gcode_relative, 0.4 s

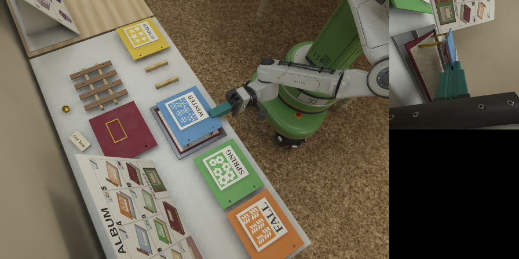R 779 128 56, 100 1 0, 0 0 100, 2. Base. Camera 1069 420 773, -26 -34 -90, -87 50 6

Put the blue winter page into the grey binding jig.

G91 G1 X0.3 Y0.3 Z-2.7 A0.0 B0.0 C0.0 S0.4
